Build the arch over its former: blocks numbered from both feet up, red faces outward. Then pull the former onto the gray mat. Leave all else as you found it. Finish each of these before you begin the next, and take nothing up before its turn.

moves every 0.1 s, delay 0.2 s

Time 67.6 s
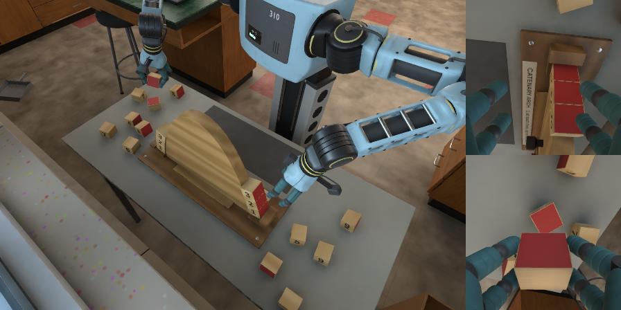C552 R432652459481598511407479530040t518472631i519528631m481528631r481472631e441587529 L537651343472594518446500416068t518542631i519458631m481458631r481542631e623580356

R514484452490545500500 L502501501
R514483452491545500500
R514484453492545499500
R515484453492545499500
R514484453492545499500
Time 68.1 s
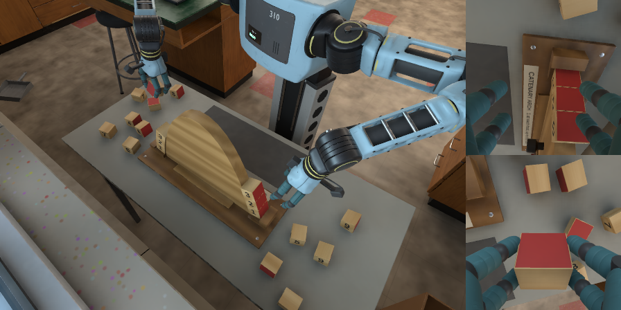C552 R438645438487599508445487582040t518472631i519528631m481528631r481472631e435583510 L538652343472594519446501416068t518542631i519458631m481458631r481542631e623580356

R514484453492545499500
R514484453493545498500
R514484453494545498500
R515485453495545498500
R515485453495545498500
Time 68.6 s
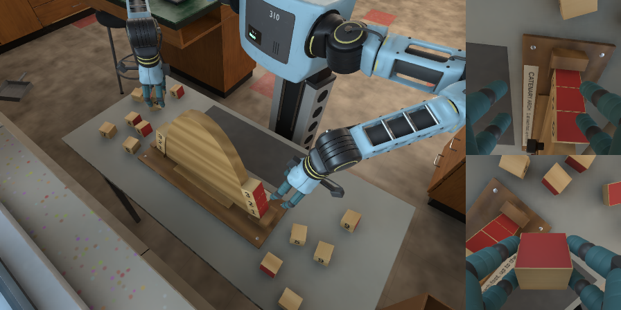C552 R444639418494600505507496600040t518472631i519528631m481528631r481472631e434581491 L538652343472594518446501416068t518542631i519458631m481458631r481542631e623580356

R515492455495541498500
R516503460496535498500
R514514470497525498500
R511520482
R507519492
